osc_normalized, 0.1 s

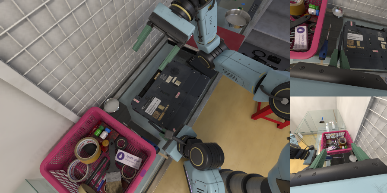R 370 -423 392, 72 52 -47, 66 -73 20, 79. L 349 -266 114, 40 -53 -75, -77 -63 3, 8. Camera 413 -145 734, -3 -43 -90, -98 17 -5

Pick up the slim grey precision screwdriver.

[-0.016, 0.001, -0.078, 0.029, 0.089, 0.047, -0.27, 0.001, -0.034, 0.039, -0.066, -0.036, -0.072, 1.00]
